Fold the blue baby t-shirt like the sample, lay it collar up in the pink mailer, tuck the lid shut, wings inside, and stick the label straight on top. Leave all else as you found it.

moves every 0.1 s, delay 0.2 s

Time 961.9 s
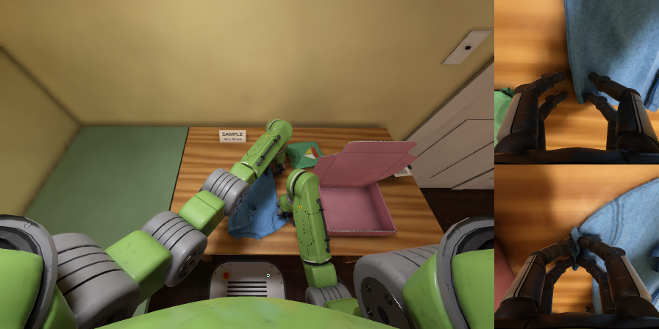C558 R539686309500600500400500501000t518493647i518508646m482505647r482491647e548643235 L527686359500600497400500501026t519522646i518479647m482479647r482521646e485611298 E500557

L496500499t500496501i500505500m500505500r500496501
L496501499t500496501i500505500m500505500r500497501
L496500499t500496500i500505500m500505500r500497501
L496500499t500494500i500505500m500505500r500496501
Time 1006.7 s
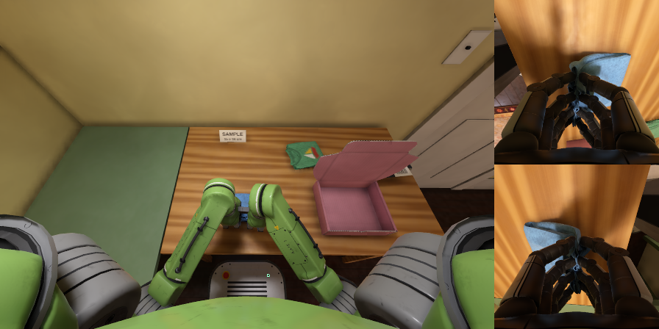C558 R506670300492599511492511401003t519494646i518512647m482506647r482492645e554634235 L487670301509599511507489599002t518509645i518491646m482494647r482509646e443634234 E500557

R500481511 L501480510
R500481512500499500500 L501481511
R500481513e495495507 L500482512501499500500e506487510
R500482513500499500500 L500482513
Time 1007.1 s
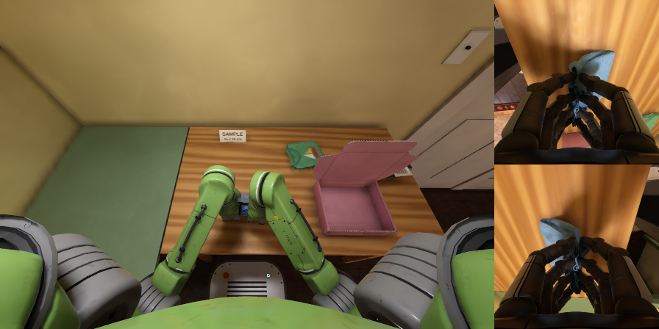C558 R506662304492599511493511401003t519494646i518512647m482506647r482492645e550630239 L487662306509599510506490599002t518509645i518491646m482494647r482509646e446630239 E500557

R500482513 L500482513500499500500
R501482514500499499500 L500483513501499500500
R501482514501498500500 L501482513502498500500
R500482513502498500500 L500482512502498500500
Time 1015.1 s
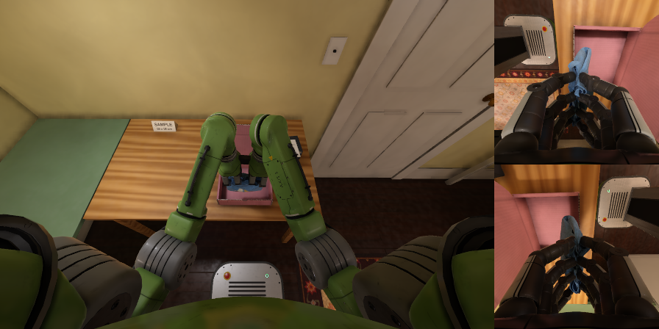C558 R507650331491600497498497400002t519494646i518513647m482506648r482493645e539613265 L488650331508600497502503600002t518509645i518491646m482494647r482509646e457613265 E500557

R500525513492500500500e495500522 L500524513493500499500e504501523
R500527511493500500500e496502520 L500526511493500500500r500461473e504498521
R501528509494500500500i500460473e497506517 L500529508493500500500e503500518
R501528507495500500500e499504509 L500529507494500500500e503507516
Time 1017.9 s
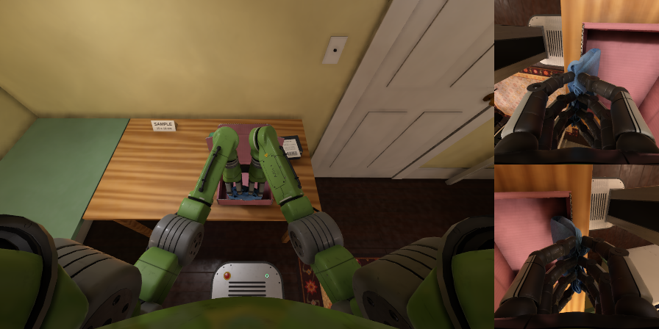C558 R507676329491597476499476403002t519495646i518513647m482506648r482493645e538617271 L488676329508597476501524597002t518508644i518491647m482494647r482509646e458618271 E500557

hold
hold
hold
L500500499
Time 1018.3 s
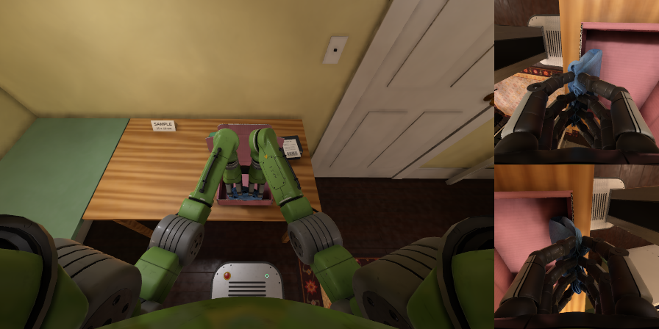C558 R507677329491597476499476403002t519495646i518513647m482506648r482493645e538617271 L488677329508597476501524597002t518508644i518491647m482494647r482509646e458618271 E500557

R501499499 L500500499
hold
hold
hold
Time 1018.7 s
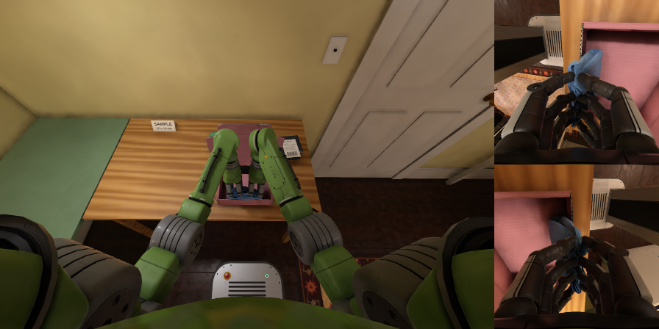C558 R507677328491597476499476403002t519495646i518513647m482506648r482493645e538617271 L488677329508597476501524597002t518508644i518491647m482494647r482509646e458618271 E500557

R500499503 L500499502
R500500507 L500499507
R500501512 L500501512
R500501516 L500502516
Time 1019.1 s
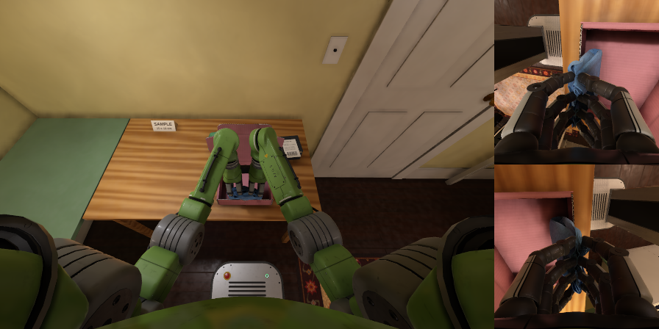C558 R507677331491597476499475403002t519495646i518513647m482506648r482493645e538617273 L488677331508597476501524597002t518508644i518491647m482494647r482509646e459618273 E500557

R500502517501500500500 L500502517
R501503516502500500500 L500502517502500500500
R501504515502500500500 L500503516
R500504515503500500500 L500504515503500500500
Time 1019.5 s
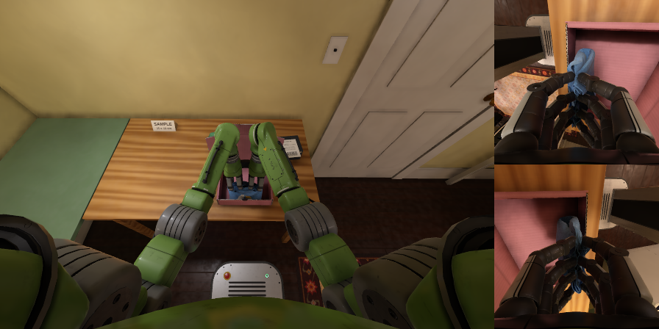C558 R507678337492597476499476403002t519495646i518513647m482506648r482493645e536616278 L488678338508597476501524597002t518508644i518491647m482494647r482509646e460617278 E500557

R500505515504500500500 L500506514504500500500
R500507514504500501500 L500507514504500500500
R500508514504500501500 L500508514505500500500
R500508513505500500500 L500508513505500500500
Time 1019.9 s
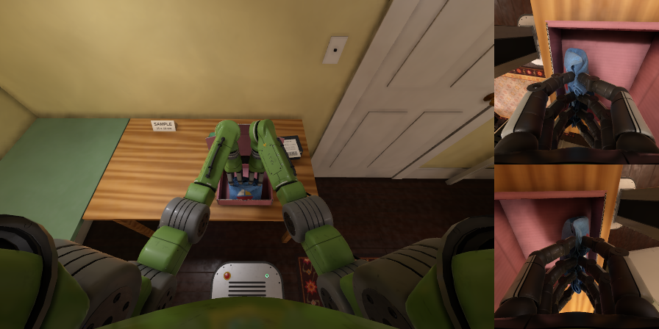C558 R507681345491598481499481402002t519494646i518513647m482506648r482493645e535617283 L488681346508598481501519598002t518508644i518491647m482494647r482509646e461619283 E500557

R500508510504500500500 L500507509504500500500
R500506506503500500500 L499506506503500500500
hold
R500500500
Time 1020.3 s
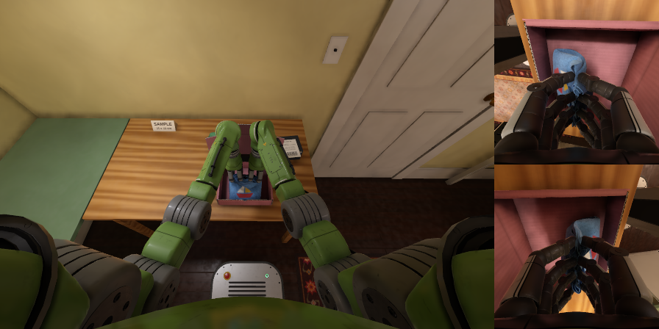C558 R507685350491599486499485401002t519494646i518513647m482506648r482493645e535618284 L488685350509599485501515599002t518508644i518491647m482494647r482509646e461620285 E500557

hold
hold
R500501501502500500500 L500502502502500500500
R500504503504500500500 L500505504504500500500
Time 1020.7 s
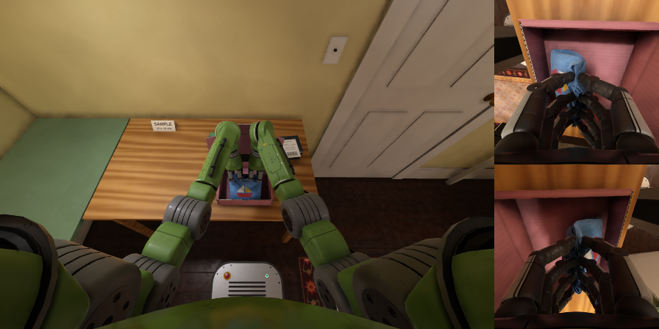C558 R507685350491599486499486401002t519494646i518513647m482506648r482493645e535619285 L488685350509599486501514599002t518508644i518491647m482494647r482509646e461621285 E500557

R500507505506500500500 L500507506506500500500
R501510507507500500500 L500509507507500500500
R501511507507500500500 L500511507508500500500
R500512507508500500500 L500511507508500500500
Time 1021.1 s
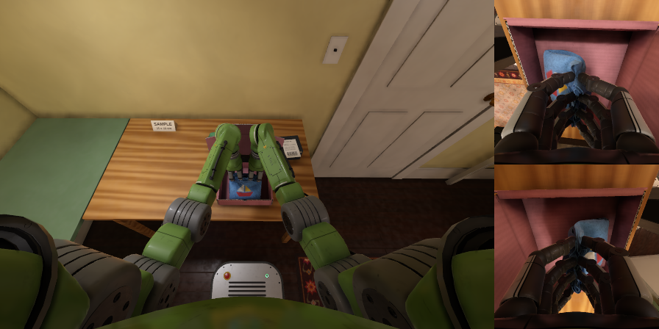C558 R508688353492599494499494400002t519494646i518513647m482506648r482493645e535621283 L488688353509599493501507600002t518508644i518491647m482494647r482509646e461623283 E500557

R500512507509500500500 L500512506509500500500
R500512506509500500500 L500512506509500500500
R500513505509500500500 L500513505509500500500
R500513504509500500500 L500513504510500500500
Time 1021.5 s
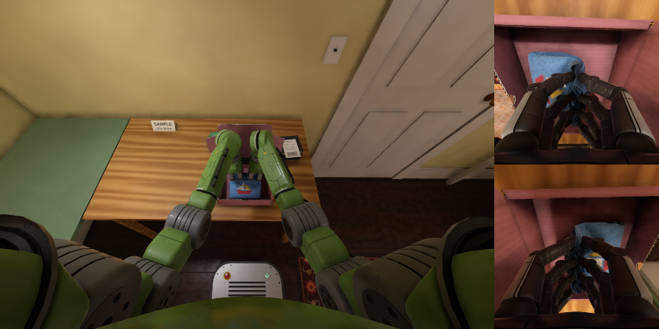C558 R508693357492600505499505400002t519494646i518513647m482506648r482493645e536625279 L488693357509599505502495600002t518508644i518491647m482494647r482509646e460628280 E500557

R501513503510500500500 L500514503510499500500
R500513502510500500500 L500514502510499500500
R500512501508500500500 L500511501508500500500
R500508500506500501500 L500507500506500500500
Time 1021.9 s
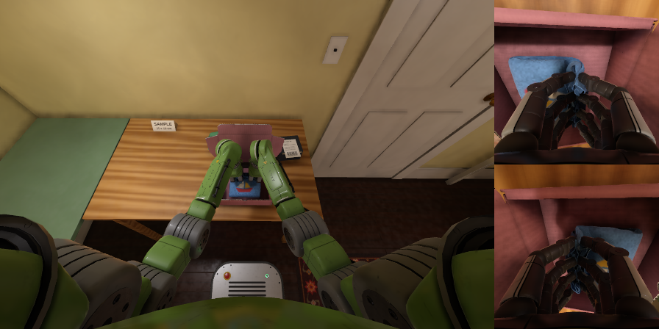C558 R508699359492598519499519402002t519494646i518512646m482506648r482493645e537630274 L488700359509598519501481598002t518509645i518491646m482494647r482509646e459632274 E500557

R500504500 L500504500
hold
R501501499
hold
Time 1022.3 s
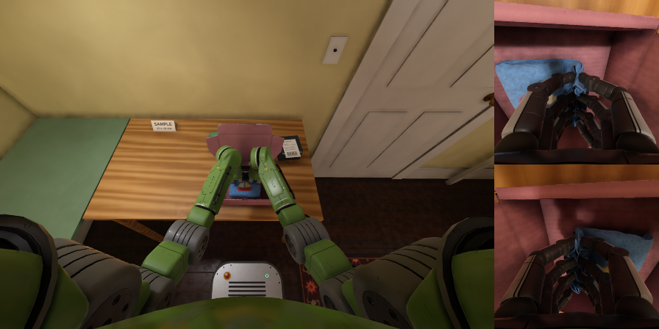C558 R508702360491597524499524403002t519494646i518512646m482506648r482493645e538631272 L489702360509597524501476597002t518509645i518491646m482494647r482509646e459634272 E500557

R500500499
hold
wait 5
R500501498502500500500 L500501497502500500500
R500502496504500500500 L500502496504500500500
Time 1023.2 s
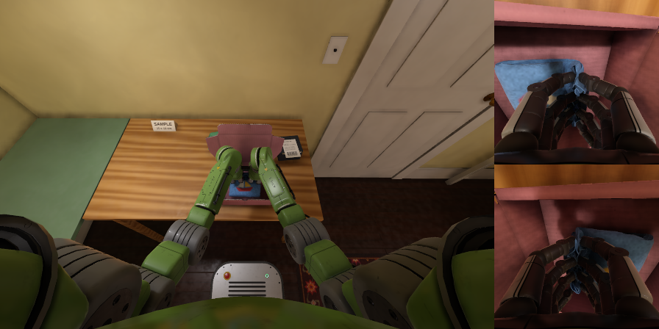C558 R508702360491597524499524403002t519494646i518512646m482506648r482493645e538632272 L489702360509597524501476597002t518509645i518491646m482494647r482509646e459634272 E500557

R500503494506500499500 L500503493505500500500
R500503492506500500500 L500503492506500500500
R500502491506500500500i500461474 L500503491506500500500
R501502491506500500500 L500503491506500500500
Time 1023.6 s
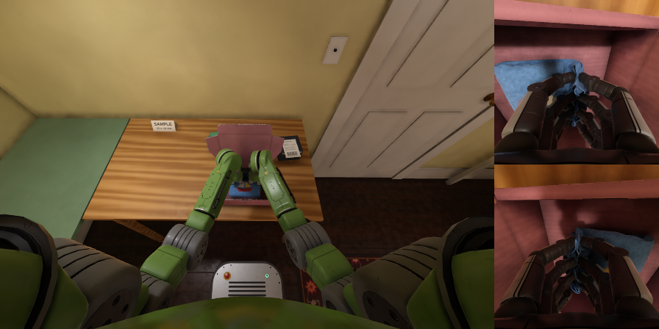C558 R508702358492595531499531405002t519494646i518512646m482506648r482493645e539634267 L489702358509595531501469595002t518509645i518492646m482495647r482509646e457636267 E500557

R501502492505500500500 L500502492505501500500
R500502494503500500500 L499502493503501500500
hold
hold
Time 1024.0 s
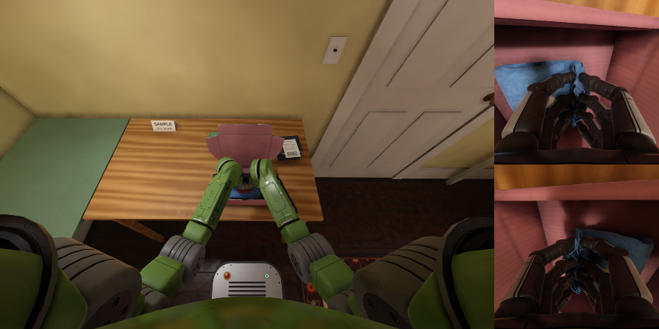C558 R508703356492592537499537407002t519494646i518512646m482506648r482493645e541636261 L489703356510592537501463593002t518509645i518492646m482495647r482509646e455638261 E500557

hold
R500501496501500500500 L499502496
R500501494 L499502494501500500500
R500501494501500500500 L500501493502500500500
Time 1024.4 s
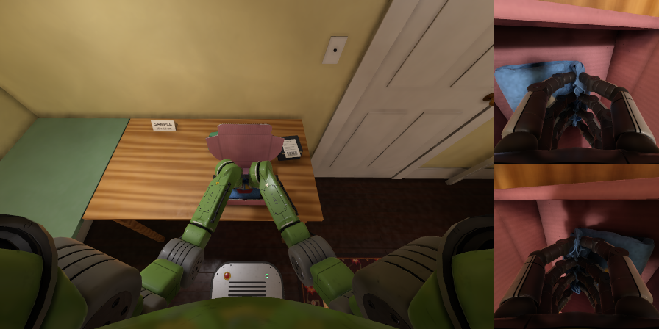C558 R508703355492592538499538408002t519494646i518512646m482506648r482493645e541636260 L489703355510592537501462593002t518509645i518492646m482495647r482509646e455638260 E500557

R501502494501500500500 L500501494
R501502494502500500500 L499502494501500500500
R500501494 L499502494501500500500
L500502496501500501500
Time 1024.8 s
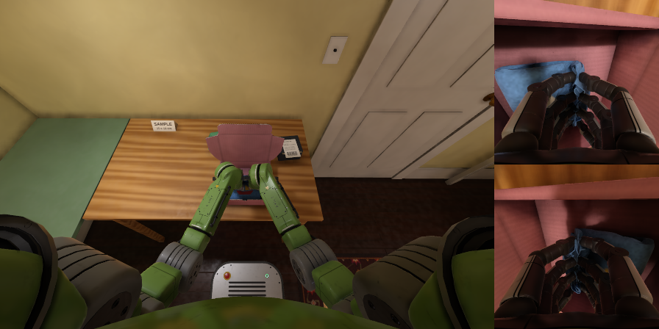C558 R508703354492591540499540408002t519494646i518512646m482506648r482493645e542636258 L489703354510591539501460592002t518509645i518492646m482495647r482509646e454638258 E500557

hold
L500501498500500500500
hold
Ri500462475m500460470r500536476 Li500537474m500539471
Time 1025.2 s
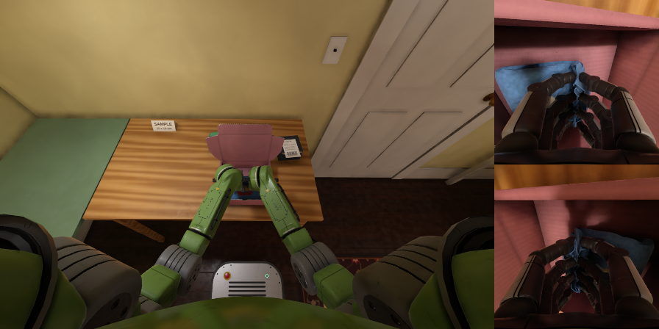C558 R508703353492591541499541409002t519494646i518512646m482506648r482493645e542637257 L489703353509591541501459591002t518509645i518492646m482495647r482509646e454639256 E500557

R500501499501500500500t499519489i500471484m500471480r500526485 L499501499501500500500t500484491i500527483m500528481r500471483
R500500500502500500500t499500497i500492496m500495494r500504497 L500500500t500500498i500505495m500504494r500494495
R500500500502500500500t499486500i500508500m500514499r500487501 L500500500501500500500t500511501i500488500m500486499r500511500
R500500501t500485500i500511500m500517499r500484502 L500499500502500500500t500512502i500485501m500483500r500514501
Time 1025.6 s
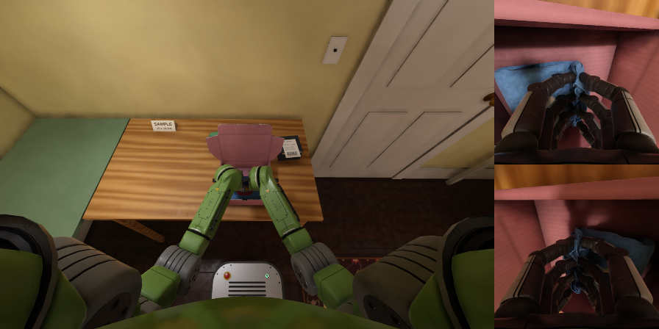C558 R508702353492591542499542409003t519492646i518512646m482507647r482493645e542637256 L488702354509590542501458591003t518510645i518492646m482493646r482509646e454639256 E500557

R500498502501500500500t500485501i500513501m500518500r500482502 L500499501t500512502i500483502m500482502r500516502
R500498502502500500500t500493500i500511501m500516501r500491501 L500499501501500500500t500506501i500487502m500485502r500509501
R500498501t500499500i500509501m500512501r500498500 L499499501501500500500t500501500i500489501m500489501r500502500
R500499500501500500500t500501500i500503501m500506501 L499499501502500500500i500491501m500491501
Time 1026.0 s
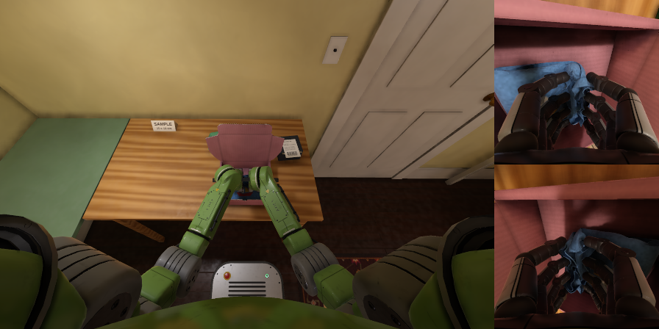C558 R508702354492590544499544410030t518476646i518521646m482521645r482476646e542637256 L489702354510590543501456590028t518524647i518480646m482480646r482523647e454639256 E500557

R501499501502500500500t500506499i500491498m500493499r500509498 L500499501t500497499i500501500m500501500r500496499
R501499501t500512496i500480494m500482495r500518494 L500500500t500493498i500511498m500511498r500490497
R500498501t500516494i500475491m500476492r500523491 L500500501501500501500t500489496i500518495m500518495r500484494
R500498502501500500500t500510497i500484495m500484496r500514495 L500498502t500490497i500517495m500516495r500485495
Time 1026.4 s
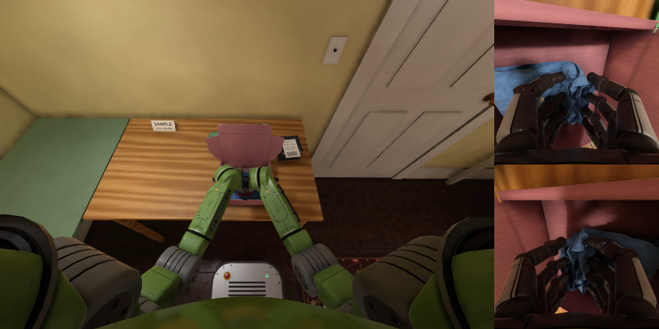C558 R508701355492589545499545411019t518481645i518516644m482517644r482484645e542637256 L488701355510589545501455589026t518521646i518479645m482479645r482520646e454639256 E500557

R500498503t500503500i500496500m500496500r500503500 L500497502501500500500t500495499i500508498m500508498r500493498
R500497502501500500500t500500502i500501502m500500502r500500502 L500497502t500499501i500500501m500500501r500500501
R500497501t500500501i500502502m500502502r500499502 L500498502501500500500t500501502i500497503m500496503r500504503
R500498501501500500500t500500501i500503502m500502502r500498502 L500498501t500502502i500496503m500496503r500504503
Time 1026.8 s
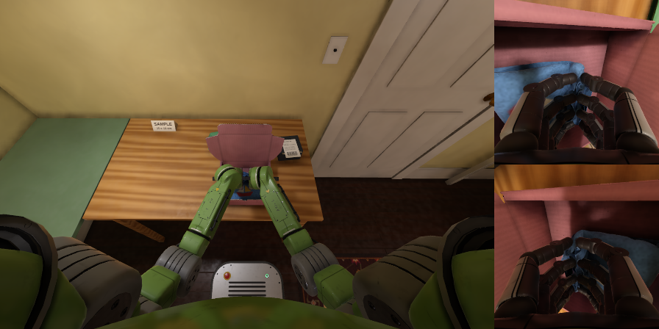C558 R508700356492588546499546411005t518487645i518508643m482509643r482491643e542637256 L488701356509588546501454589005t518512644i518492643m482492642r482508642e454639256 E500557

Rt500500501m500502502r500498502 L500498500r500504502
R500499500t500499501i500503502m500502501r500498501 Lm500498502r500502502
Rr500498501 Li500498501m500498501r500502501
Rm500501501 Lm500498501
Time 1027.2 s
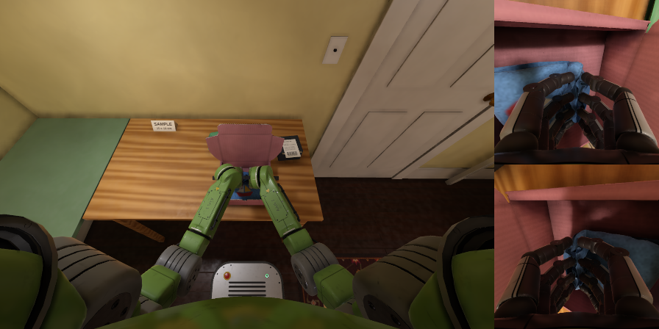C558 R508700357492588547499547412009t518486646i518511645m482512646r482488646e542637256 L488700357509588546501453588011t518514646i518488646m482487646r482513646e454639256 E500557

Rm500501501
Rr500499501 Lr500501501
Ri500501501 Lt500501501i500499501
Rm500501500 Lm500499501
hold
Lt500499500
hold
hold
Lm500501500r500499500
Ri500501500
hold
Rr500499500
Li500501500
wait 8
R500499502502500500500t500499501 L500499502502500500500
R500499505504500500500i500502500m500501500 L500499505504500500500i500499500m500499500r500501500
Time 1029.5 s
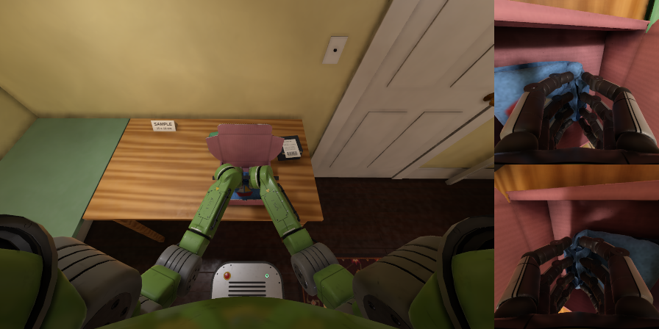C558 R508700357492588547499547412010t518486646i518512646m482513646r482486646e542637256 L488700357509588546501453588011t518514646i518488646m482488646r482513646e454639256 E500557

R499499506504500500500i500503500m500502500r500499500 L500499507505500500500t500501500i500498500m500498500
R500499506504500500500 L500499507505500500500i500497500r500502500
R500500506505500500500 L500499506505500500500m500498500r500501500
R500500506505500500500 L500500505504500500500
